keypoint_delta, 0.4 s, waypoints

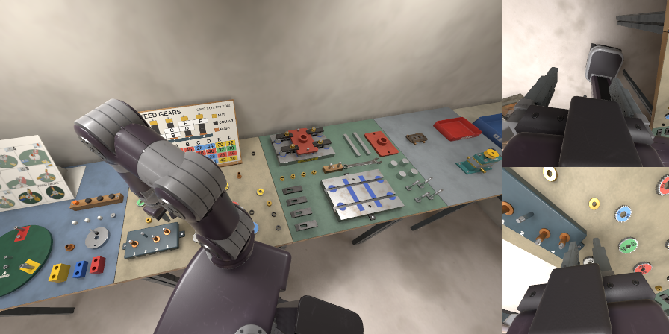R -311 726 293, -1 100 -1, 44 1 90, 27. L -481 590 -217, 0 100 0, 30 0 95, 94. Base. Head -72 54. Camera 826, 0 81 58, 100 0 0

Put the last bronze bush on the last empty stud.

R600509609500500497503500506 L501500500499500500499499500 B500500500
